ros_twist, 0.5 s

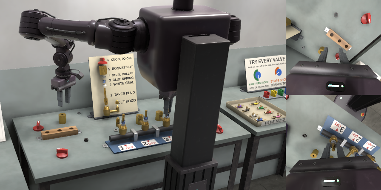R 265 -105 127, 0 0 -100, -57 82 0, 20. L 442 327 155, 0 0 -100, -55 83 0, 37. Base. Camera -1121 741 896, 82 -42 -40, -43 -90 6

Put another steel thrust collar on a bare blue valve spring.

right_twist: {linear: {x: 0.002, y: -0.002, z: 0.021}, angular: {x: -0.01, y: 0.01, z: 0.13}}
right_gripper: {position: 0.054}
left_twist: {linear: {x: 0.000, y: 0.000, z: 0.000}, angular: {x: 0.00, y: 0.00, z: 0.00}}
left_gripper: {position: 0.037}
cmd_vel: {linear: {x: 0.000, y: 0.000}, angular: {z: 0.000}}
